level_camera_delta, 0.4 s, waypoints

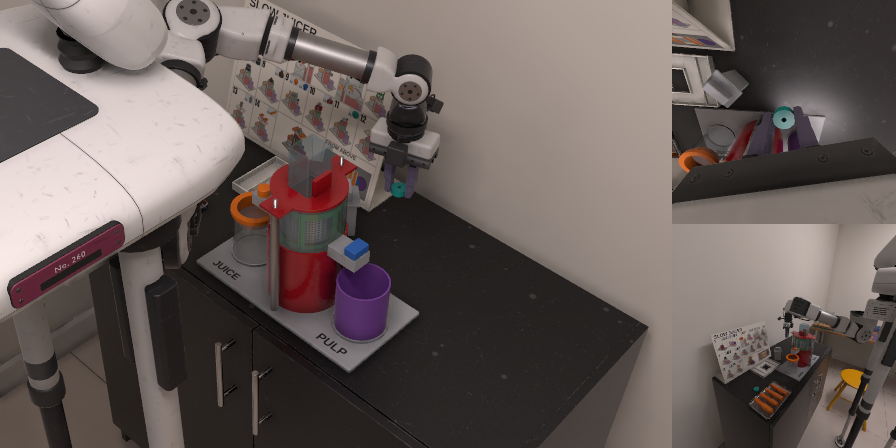R 164 1091 1356, 0 100 0, 91 0 -42, 27. Base. Camera 1267, 3 66 75, 100 -5 0

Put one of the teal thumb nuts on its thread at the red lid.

R472433492500430500494 B500500500
